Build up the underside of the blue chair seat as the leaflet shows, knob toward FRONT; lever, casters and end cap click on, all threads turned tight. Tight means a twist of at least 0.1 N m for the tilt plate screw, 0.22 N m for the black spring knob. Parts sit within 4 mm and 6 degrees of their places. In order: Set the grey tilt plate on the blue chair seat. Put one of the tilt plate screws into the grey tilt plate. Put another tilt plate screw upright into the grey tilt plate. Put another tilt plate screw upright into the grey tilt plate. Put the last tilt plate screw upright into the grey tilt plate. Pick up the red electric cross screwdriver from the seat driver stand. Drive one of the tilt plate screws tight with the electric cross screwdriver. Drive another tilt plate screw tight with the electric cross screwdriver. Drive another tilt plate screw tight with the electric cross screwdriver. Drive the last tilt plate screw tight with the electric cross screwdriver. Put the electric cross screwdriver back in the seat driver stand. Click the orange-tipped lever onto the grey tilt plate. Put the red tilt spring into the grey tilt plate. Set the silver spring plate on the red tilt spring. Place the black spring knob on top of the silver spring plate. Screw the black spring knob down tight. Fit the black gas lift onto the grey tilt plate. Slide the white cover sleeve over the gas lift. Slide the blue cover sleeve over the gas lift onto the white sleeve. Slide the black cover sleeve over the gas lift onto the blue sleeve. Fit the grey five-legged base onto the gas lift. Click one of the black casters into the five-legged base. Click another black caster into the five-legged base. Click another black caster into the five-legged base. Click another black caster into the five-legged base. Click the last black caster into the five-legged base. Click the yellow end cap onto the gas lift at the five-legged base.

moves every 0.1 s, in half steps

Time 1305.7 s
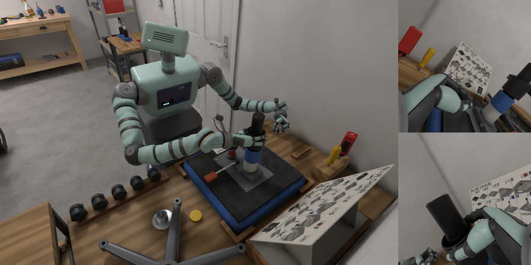C539 R549629407564526572575498434066t513500605i518580607m504577605e433641397 L587660451423509437437500578000t512466604i518458605m504459605e553678543

hold
R498502499506500498500
R497508497508500500500
R498508499506502500500
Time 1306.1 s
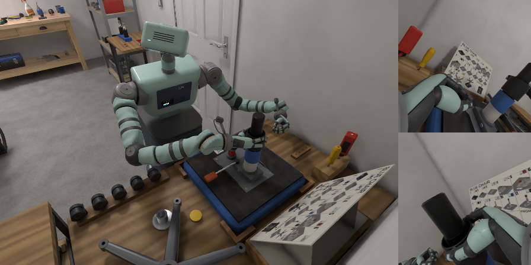C539 R549631407564523573575501434066t513500605i518580607m504577605e433642397 L587660451423509437437500578000t512466604i518458605m504459605e553678543

R498506501
R496508501 Li500502499
R496508501
R497506503
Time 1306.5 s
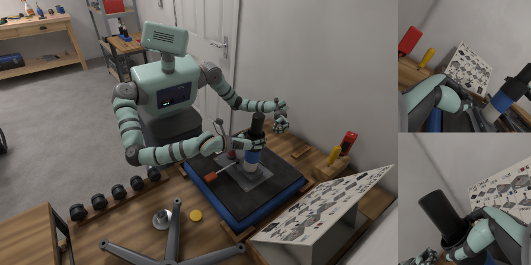C539 R549632407565522573575501433066t513500605i518579607m505577605e433644398 L587660451423509437437500578000t512466604i518458605m504459605e553678543

R498504501
hold
R498500501
hold
R498500499503498503500
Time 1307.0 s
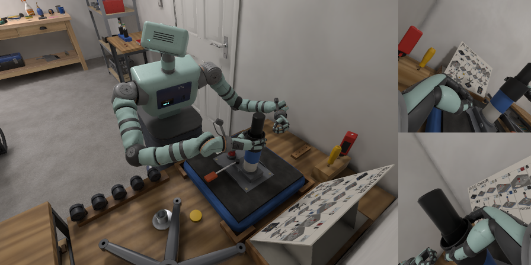C539 R549633407565522573575501433066t514499605i518579607m505577605e433644398 L587660451423509437437500578000t512466604i518458605m504459605e553678543

R499502498506500507500
R500502500505500505500t498508500m499493500 Li499503499
hold
R499502502501500502500
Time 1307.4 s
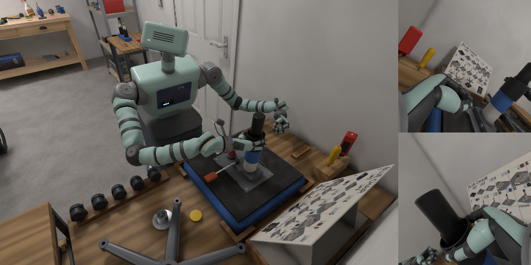C539 R550633407564522574575505434066t514499605i518579607m505577605e433643398 L587660451423509437437500578000t512466604i518458605m504459605e553678543

R497502503
R495502503
R494502502
R494502500
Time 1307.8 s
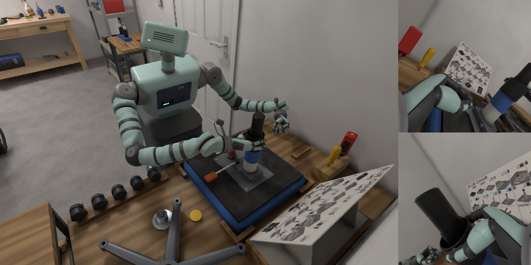C539 R549634407564522574575505434067t513499604i518579607m505577605e433644397 L587660451423509437437500578000t512466604i518458605m504459605e553678543

R495502497
R497502497
R499500498
R501500498
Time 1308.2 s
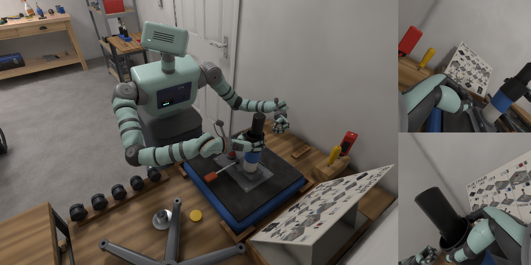C539 R549634406564522574575505434067t513499604i518579607m505577605e433644397 L587660451423509437437500578000t512466604i518458605m504459605e553678543

R502502499t500508501m498493500 Li500502499
R499502502
R497500503
hold
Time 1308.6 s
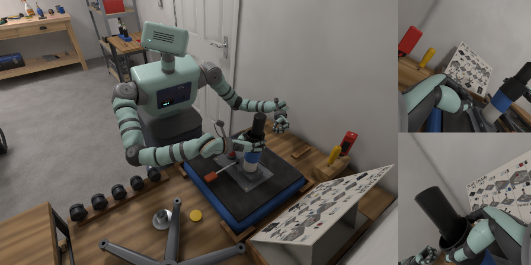C539 R549634406564522574575505434067t514498604i518579607m504577605e433644398 L587660451423509437437500578000t512466604i518458605m504459605e553678543

hold
R500498500507500511500
R503498497513500517500
R504500499509500512500
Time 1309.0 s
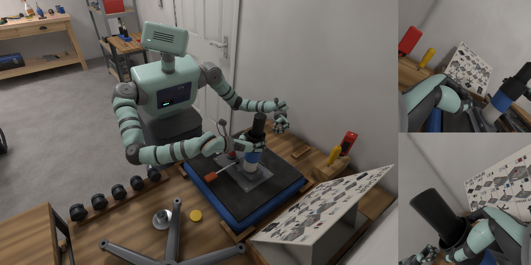C539 R550634406562522575574514434067t514498604i518579607m504577605e434641397 L587660451423509437437500578000t512466604i518458605m504459605e553678543

R502502501
R499502504
R495502505
R493504504
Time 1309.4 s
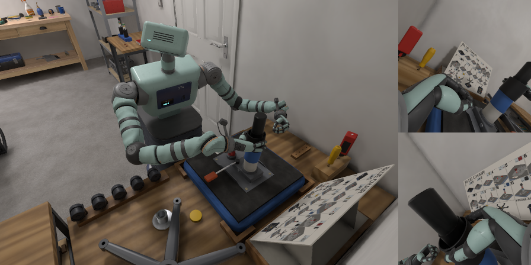C539 R550634406562522575574515435068t514498604i518579607m504577605e434641397 L587660451423509437437500578000t512466604i518458605m504459605e553678543

R492504502
R492502500
R495502497
R499502496
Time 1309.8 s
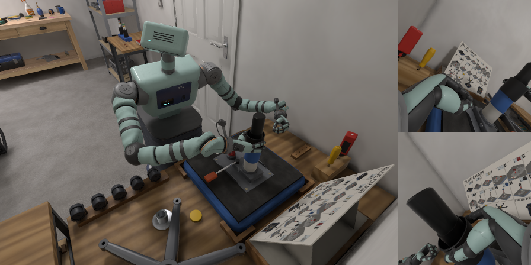C539 R549635406562522575574515434068t514498604i518579607m504578605e433641397 L587660451423509437437500578000t512466604i518458605m504459605e553678543

R501504496
R501504498
R502502501
R501502504 Li499503500
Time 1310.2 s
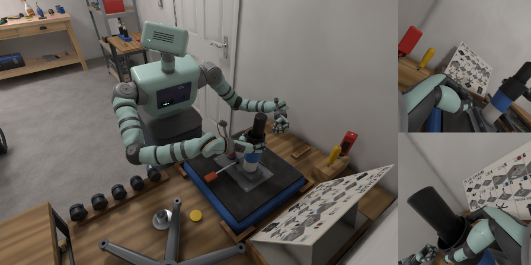C539 R550635406562522575574515435068t514497604i518579607m504577605e434641397 L587660451423509437437500578000t512466604i518458605m504459605e553678543

R497502505
hold
hold
Li500503499
hold
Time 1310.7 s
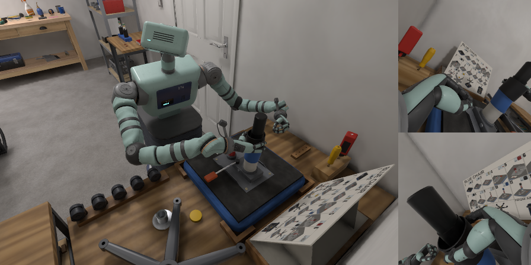C539 R550635406562522575574515435068t514497604i518579607m504577605e434641397 L587660451423509437437500578000t512466604i517458605m504459605e553678543

R498502501503500503500
R502502499507500511500
R503502497512500515500
R504502499509500512500
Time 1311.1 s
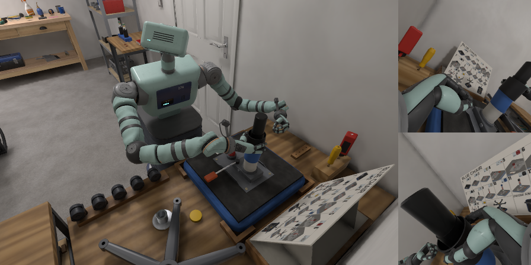C539 R550635405561522576573523436069t514496604i518579607m504577605e435639397 L587660451423509437437500578000t512466604i518458605m504459605e553678543

R505502503
R502504508
R496504507t498512501m499494500
R491504506
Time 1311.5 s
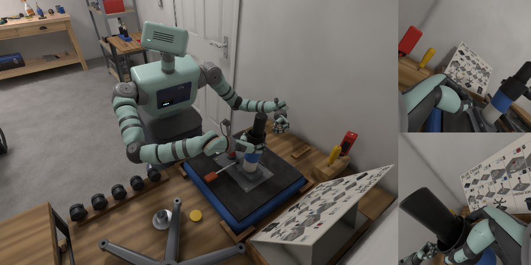C539 R551636406560522577573524436070t513496604i518579607m505578605e436639397 L587660451423509437437500578000t512466604i518458605m504459605e553678543

R490504503
R491504498
R493504496t501510501
R498504494
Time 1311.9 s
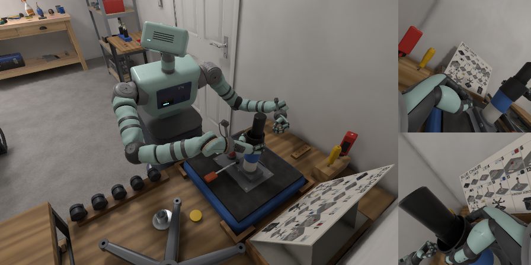C539 R549636406560522576573524436070t513497604i518579607m506579605e434639396 L587660451423509437437500578000t512466604i518458605m504459605e553678543

R503504495 Li500502499
R505504497
R504504499
R501502504
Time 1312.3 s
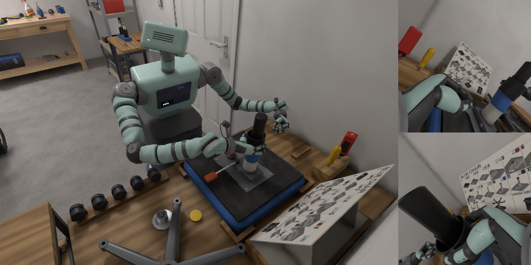C539 R550636405560522577573524436071t514495604i518579607m505577605e435639397 L587660451423509437437500578000t512466604i518458605m504459605e553678543

R499502504
hold
R497502503
hold
